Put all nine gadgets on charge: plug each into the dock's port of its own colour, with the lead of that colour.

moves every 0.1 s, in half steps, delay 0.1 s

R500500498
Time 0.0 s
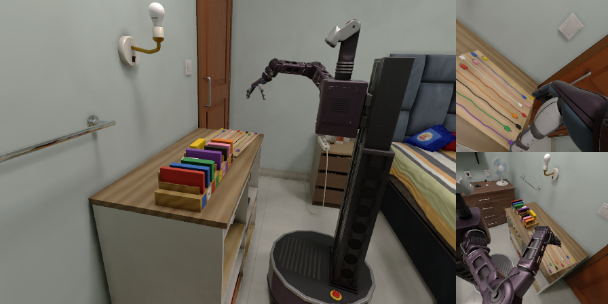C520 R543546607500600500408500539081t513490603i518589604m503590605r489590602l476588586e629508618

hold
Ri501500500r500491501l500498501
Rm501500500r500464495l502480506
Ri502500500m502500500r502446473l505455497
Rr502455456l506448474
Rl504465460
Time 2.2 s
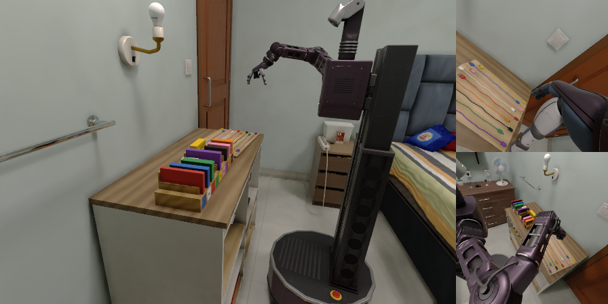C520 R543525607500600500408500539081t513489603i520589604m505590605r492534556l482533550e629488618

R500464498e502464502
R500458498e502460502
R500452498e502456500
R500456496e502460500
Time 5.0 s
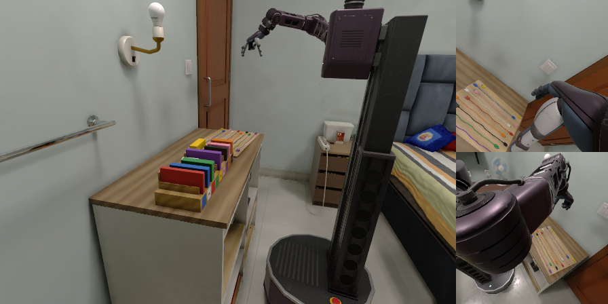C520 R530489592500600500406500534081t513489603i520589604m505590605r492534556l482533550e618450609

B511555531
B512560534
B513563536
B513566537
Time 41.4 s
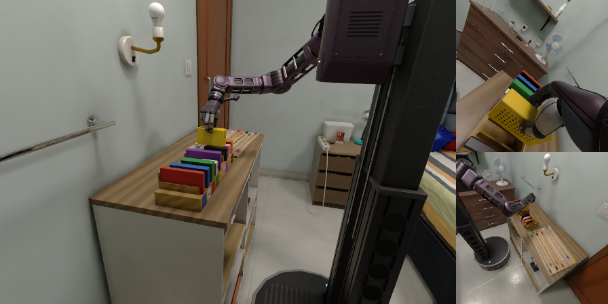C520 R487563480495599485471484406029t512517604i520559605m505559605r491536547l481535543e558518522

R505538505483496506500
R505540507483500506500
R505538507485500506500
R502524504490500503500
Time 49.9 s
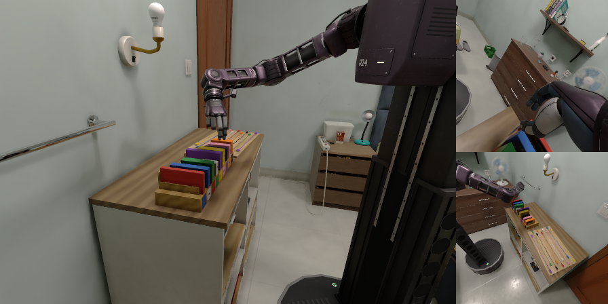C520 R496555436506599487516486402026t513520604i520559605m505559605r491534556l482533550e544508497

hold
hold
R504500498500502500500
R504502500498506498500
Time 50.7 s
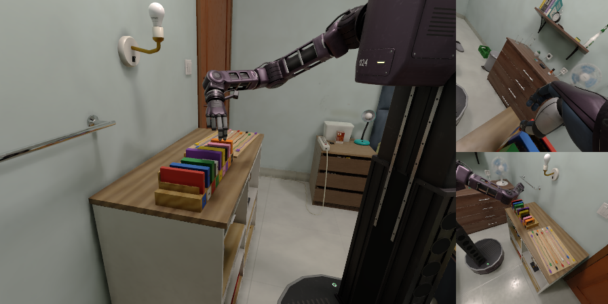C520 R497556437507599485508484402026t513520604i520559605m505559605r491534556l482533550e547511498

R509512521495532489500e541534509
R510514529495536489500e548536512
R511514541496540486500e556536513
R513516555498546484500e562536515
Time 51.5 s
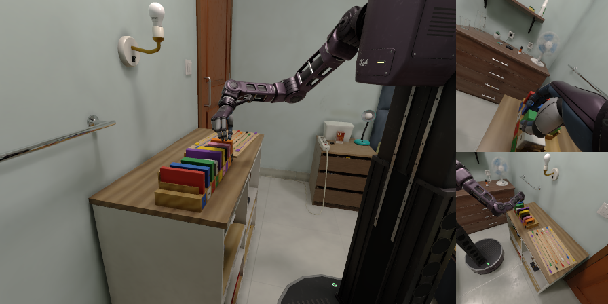C520 R503563459513595471442484420026t513520604i520559605m505559605r491534556l482533550e575527504

R537510624508564483500e587506522
R544506634510564485500e589498521
R551498639513562488500e587490522
R558488642515562490500e585482522
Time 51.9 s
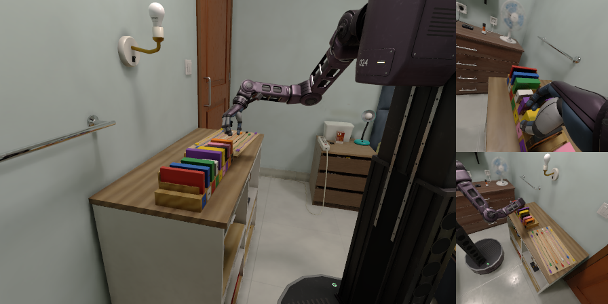C520 R511565487510595470411496455026t513520604i520559605m505559605r491534556l482533550e595527509

R561476640517560490500e579474519
R562468631519556492500e573468517
R563460623520550496500e566466516
R560454612520546498500e560466515
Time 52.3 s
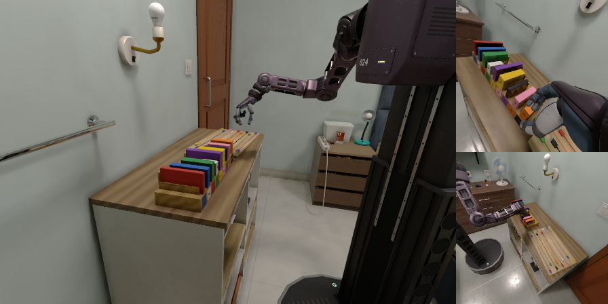C520 R523561514506597477400504492026t513520604i520559605m505559605r491534556l482533550e607522512

R554450596520540500500e550466512
R546450581518534500500e542466511
R538454566516528500500e533470508
R530460551514522500500e525474507
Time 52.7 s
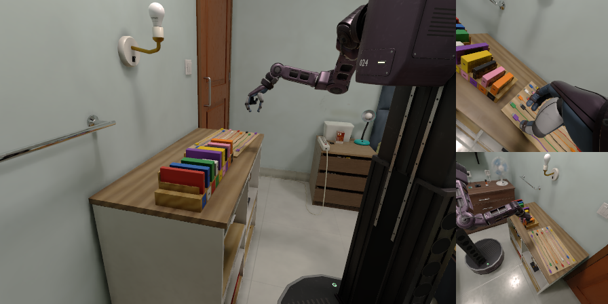C520 R535550537501599490403503524026t513520604i520559605m505559605r491534556l482533550e619515514

R522470536510514501500e519480504
R513480521506508501500e510488503
R505490507504504500500
hold
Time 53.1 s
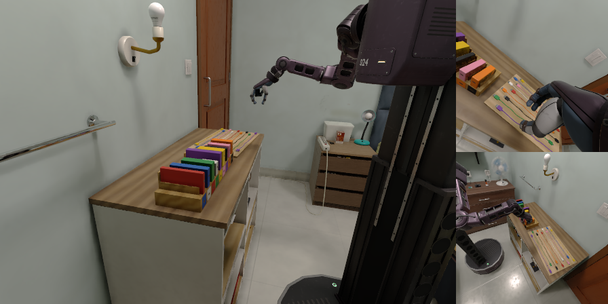C520 R540543546499600497407500535026t513520604i520559605m505559605r491534556l482533550e623510515

hold
hold
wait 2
R496500497
hold
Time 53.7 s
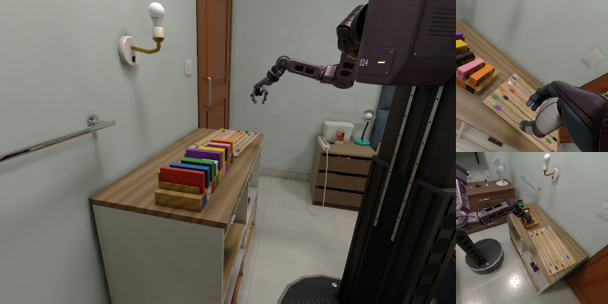C520 R540543546499600498407500536026t513520604i520559605m505559605r491534556l482533550e624510516

hold
hold
R484538500
R470576506
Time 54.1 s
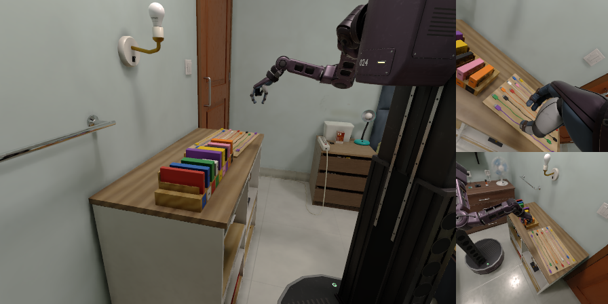C520 R540543546499600498407500536026t513520604i520559605m505559605r491534556l482533550e623510516

R463590509
R463590507
R465588506
R465586506
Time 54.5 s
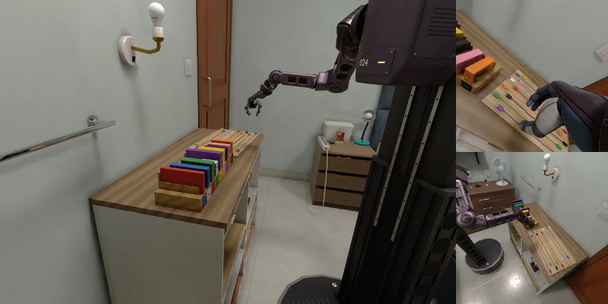C520 R533561548500600498407501536026t513520604i520559605m505559605r491534556l482533550e616516515

R465588506
R465588506500502502500
R465588506
R466584506
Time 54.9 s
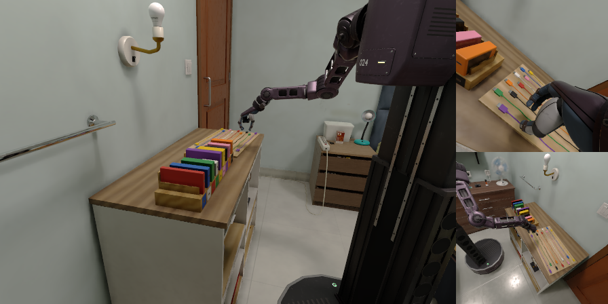C520 R525580550500600498407500536026t513520604i520559605m505559605r491534556l482533550e605522513

R478554503502500500500
R490522501
R498506498
hold
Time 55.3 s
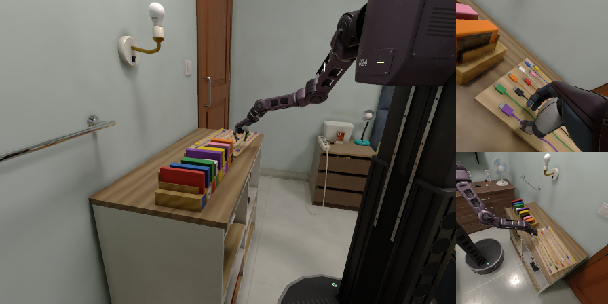C520 R520593551500600498407500536026t513520604i520559605m505559605r491534556l482533550e595526510

hold
R500498498
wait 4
R502496498
hold
hold
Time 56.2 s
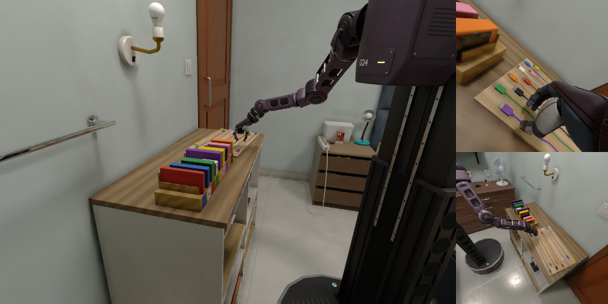C520 R520593551499600498407500536026t513520604i520559605m505559605r491534556l482533550e594526509

hold
R500512480498500500500
R501524462496500500500
R502530453496502500500
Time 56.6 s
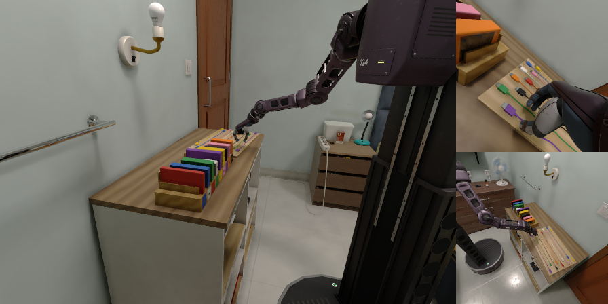C520 R520595548499600497407500536026t513520604i520559605m505559605r491534556l482533550e595527509

R501528458496502500500
R501518472
hold
hold
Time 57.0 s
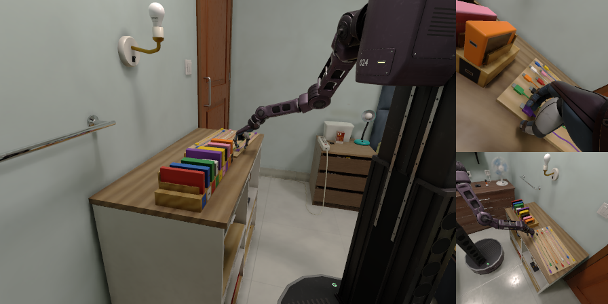C520 R521600541499600495407501537026t513520604i520559605m505559605r491534556l482533550e596530505

hold
R500498498500498500500
R500500498
R500504498
R500504498
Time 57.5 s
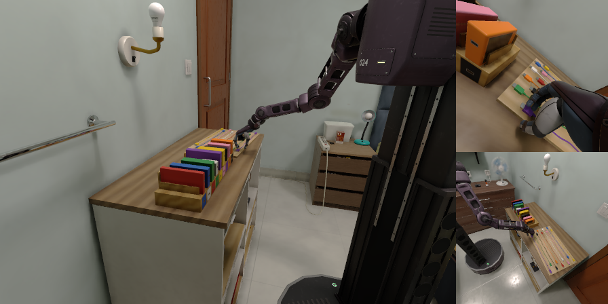C520 R521600541499600495407501536026t513520604i520559605m505559605r491534556l482533550e596530505

R500504498
R500504498
hold
R500502496
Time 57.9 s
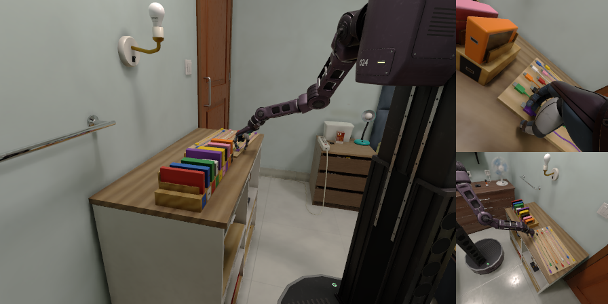C520 R521601542499600495407501536026t513520604i520559605m505559605r491534556l482533550e595531505

R500504498
R500504498
R500502498
R500502498
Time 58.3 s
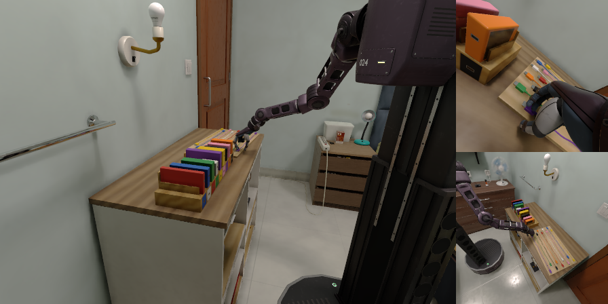C520 R521602542499600495407501536026t513520604i520559605m505559605r491534556l482533550e595531505

R500504498
hold
R500498498
hold
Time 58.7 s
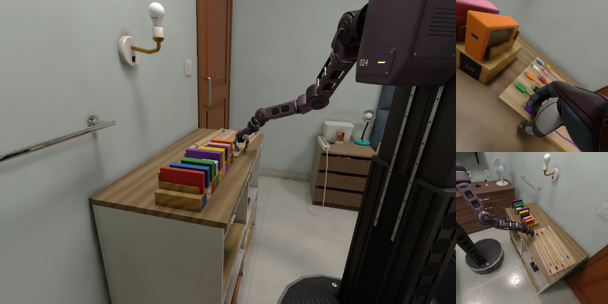C520 R521603542499600495407501536026t513520604i520559605m505558605r491534556l482533550e594531504

hold
hold
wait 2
R502496498i500499500
R500492500t500505499i500497499m500498499r500500499l500500499
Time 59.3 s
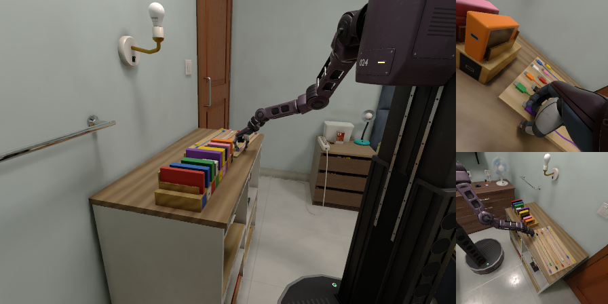C520 R521602542499600495407501536026t513520604i520559605m505558605r491534556l482533550e594531504

R487486512t501512498i500494499m500495499r500500498l500500498
R475486523t501517496i499492498m500492498r500500497l501500498
R480496519t500497501i500502501m500501501r500500501l500500501
R493508505
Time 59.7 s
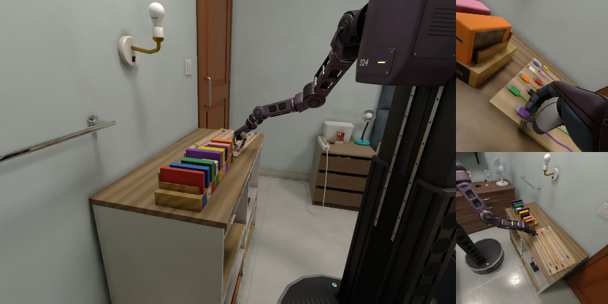C520 R517600545499600495407501536008t514532602i519552604m505553604r491533554l482533549e591530506

R500516498i501505501r500500502
R502516496
R502514498
R500510498
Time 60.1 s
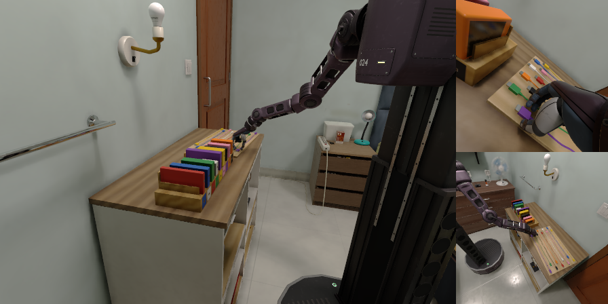C520 R517604545499600495407501536023t513522605i520557605m505557605r492533556l482533550e587530505

hold
R500502496
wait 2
Rt500506500i500495500m500496500
R499500494
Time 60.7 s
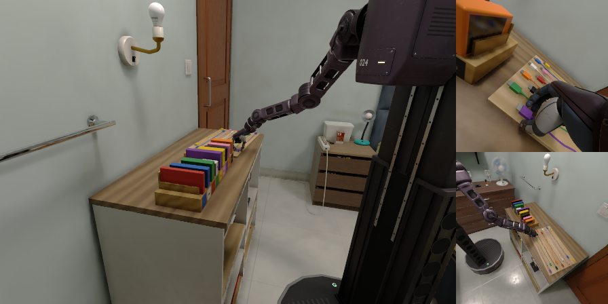C520 R517605546499600495407501536023t513521605i520557605m505557605r492533556l482533550e586530504

Rt500506500i500495500
Rt500505500i500495500m500496500
Rt500505500i500495500m500496500
Rt500500499i499500500m500495501
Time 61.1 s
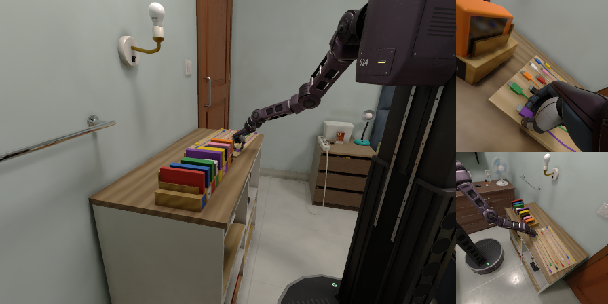C520 R517605545499600495407501536014t513526605i520552606m505554605r492533556l482533550e586530504

Rt500505498i499497499m500499499l501500499
Rt501511496i499495498m500497498r500500498l501500498
Rt502516495i499493497m500496497
Rm500495498r500500497l501500498
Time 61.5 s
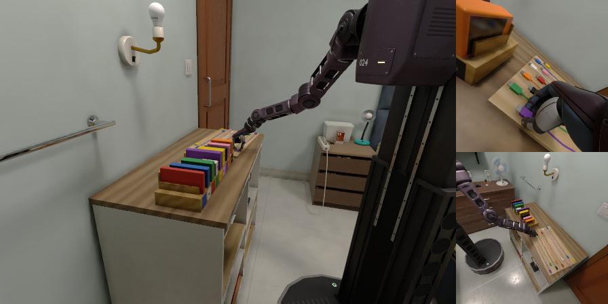C520 R517605545499600495407501536013t512527604i520551606m505553605r492533555l482533550e586530504

Ri499492498m500494498l501500498
R500500496i499492498r500500498
Rr500500498l500500498
hold
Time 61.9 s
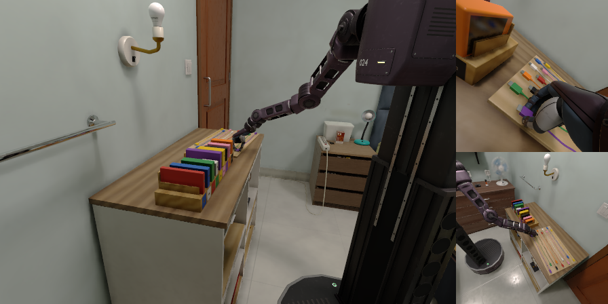C520 R517605545499600495407501536011t512528604i520551606m505552605r492533552l483533547e586530504

Rr500500498l500500498
hold
Rr500500498l500500498
R500498496t502516495i498491497m499493497r500501498l500501498
R500488498t502520493i498489496m499491496
R502470500500500502500
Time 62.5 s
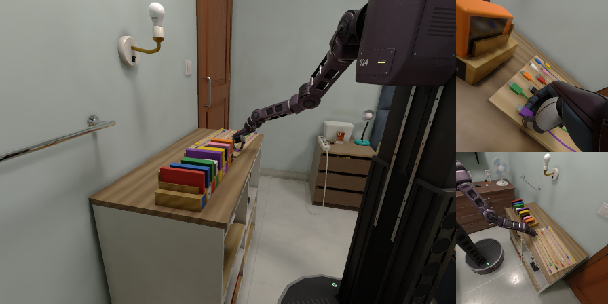C520 R517605545499600495407501536011t512528604i520551606m505552605r492534549l482534544e586530504

R505440507499504508500t503520492r500501499l500501499
R510414517496510515500
R515398526495516523500
R520390534493520529500
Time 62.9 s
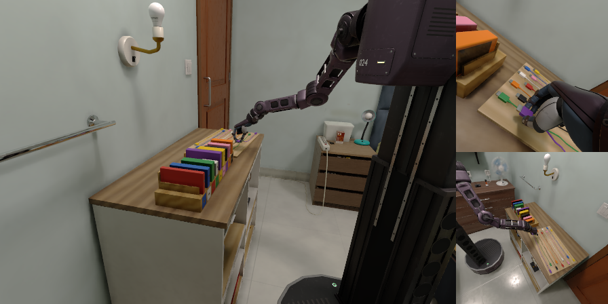C520 R518591548491599493409494541011t513529604i520551606m505552605r492535548l482535543e595528508

R521386538492524533500t502520492r500501499
R521384540492524533500
R521388540492524533500
R521388544492524533500
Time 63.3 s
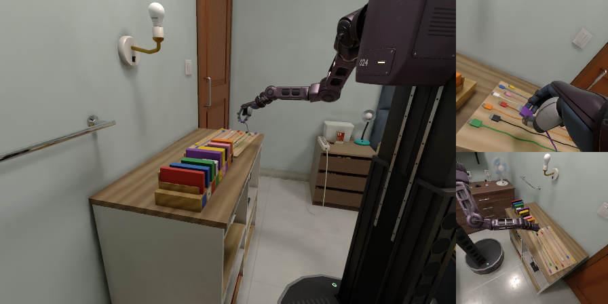C520 R522566557467594492421477556011t512529604i520551606m505552605r492535547l482535543e609524510

R522390548494524533500
R522392550494524533500
R525394553494524531500
R527396553493522529500
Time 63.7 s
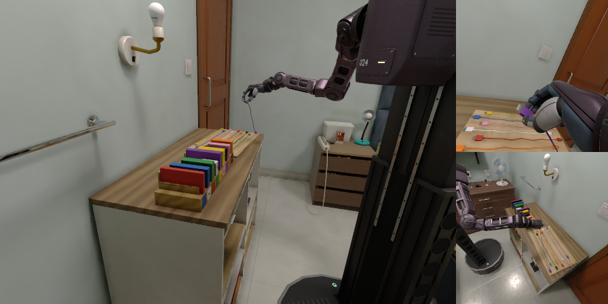C520 R526542568444583495440463571011t512529604i520551606m505552605r492536547l482535543e615522510

R536402550494522521500
R550404546494522513500
R567414536495522505500
R578430527495522495500
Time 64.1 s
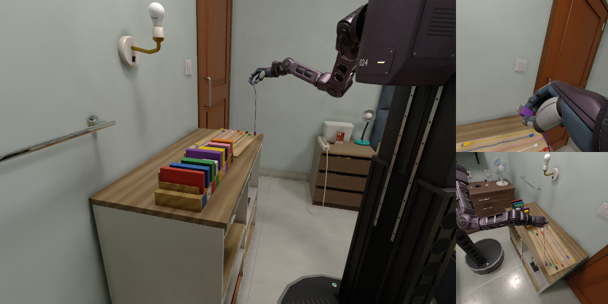C520 R535521579433574501457460581011t512529604i520551606m505552605r492536547l482535543e618519512

R586452512494522483500
R588474495493522473500
R586498479493522463500
R581518470493522457500
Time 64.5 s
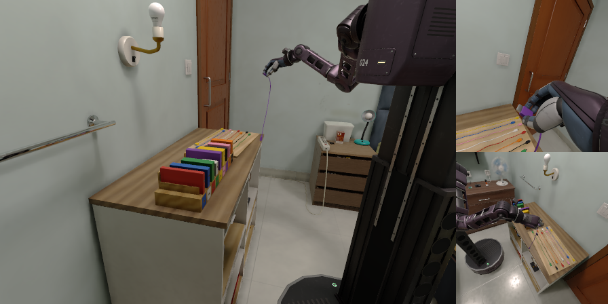C520 R555512581445583508466470589011t512529604i520551606m505552605r492536547l482535543e627513512

R572546463491520457500
R563572456491518461500
R551592452490518469500
R536602451491516477500
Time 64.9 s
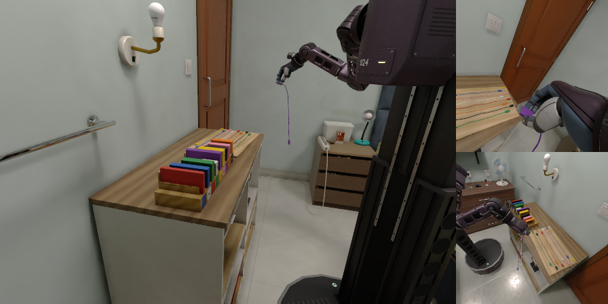C520 R571524573473596509474484595011t512529604i520551606m505552605r492536547l482535543e637511508

R520608449492516483500
R506610449491516491500
R494610450492516499500e492552453
R488612451495516505500e487556445
